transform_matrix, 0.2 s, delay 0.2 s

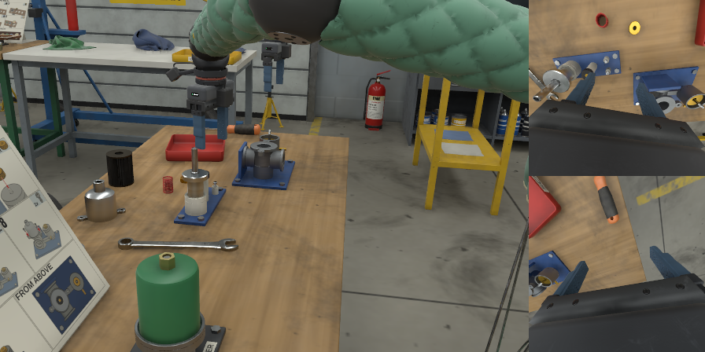R 821 -379 162, 0 0 -100, 0 -100 0, 110. L 826 80 127, 0 0 -100, -20 -98 0, 73. Camera 398 1098 467, 27 -89 -36, -95 -30 2
right matrix: 1.000 -0.001 -0.002 0.821 -0.001 -1.000 0.000 -0.379 -0.002 0.000 -1.000 0.162; gripper: 0.110
left matrix: 0.980 -0.201 0.001 0.826 -0.201 -0.980 -0.002 0.080 0.001 0.001 -1.000 0.127; gripper: 0.073

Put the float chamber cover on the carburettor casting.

right matrix: 1.000 0.000 -0.001 0.821 0.000 -1.000 -0.001 -0.378 -0.001 0.001 -1.000 0.162
left matrix: 0.997 -0.083 0.006 0.864 -0.083 -0.997 0.003 0.193 0.005 -0.004 -1.000 0.112
